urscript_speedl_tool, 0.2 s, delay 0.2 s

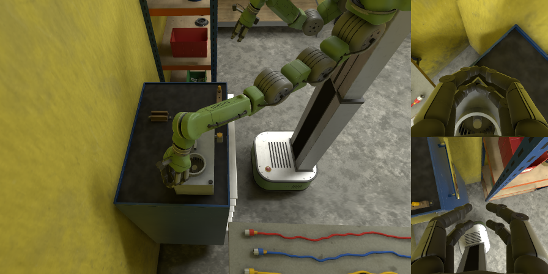R 136 744 1117, -40 91 9, 23 0 97, 24, tips 18 -20 147, 18 20 147, -18 20 146, -18 -20 147. L -149 795 344, -32 90 -30, -69 0 72, 0, tips 18 6 146, 18 -6 146, -18 -13 147, -18 1 142. Base. Camera 926, -3 83 55, 100 3 0

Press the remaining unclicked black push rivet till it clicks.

speedl(in_tool([0.000, -0.003, -0.001, 0.00, 0.00, 0.00]), a=5) # right
rq_move(208) # right
set_thumb([0.000, 0.000, 0.000]) # right
set_index([0.000, 0.000, 0.000]) # right
set_middle([0.000, 0.000, 0.000]) # right
set_ring([0.000, 0.000, 0.000]) # right
speedl(in_tool([0.003, -0.002, 0.003, 0.00, 0.00, 0.00]), a=5) # left
rq_move(240) # left
set_thumb([0.000, 0.007, 0.005]) # left
set_index([0.000, -0.011, 0.005]) # left
set_middle([0.000, -0.008, 0.005]) # left
set_ring([0.000, 0.017, 0.003]) # left
set_base([0.000, 0.000, 0.00])
